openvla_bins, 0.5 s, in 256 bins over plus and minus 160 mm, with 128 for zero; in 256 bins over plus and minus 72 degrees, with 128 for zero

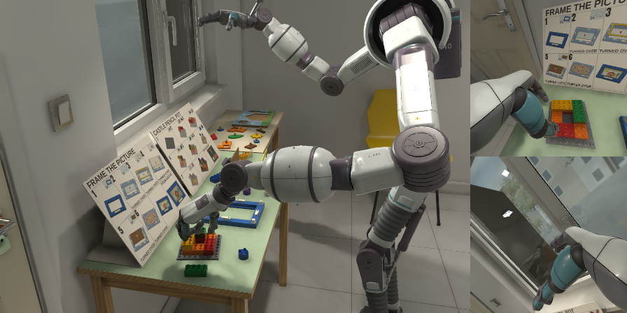R -88 -574 1809, -50 53 -68, -86 -34 38, 119, tips 21 -14 152, 30 130 154, 6 130 155. L -110 227 1240, -2 74 67, 94 -21 27, 37, tips 21 -18 153, 21 -98 155, 9 -54 93. Camera 1510, -3 -92 -38

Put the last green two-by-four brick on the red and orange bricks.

128 128 128 128 128 128 255 128 128 128 128 128 128 128 128 128 131 141 99 124 74 111 81 128 128 128 128 128 128 128 128 128
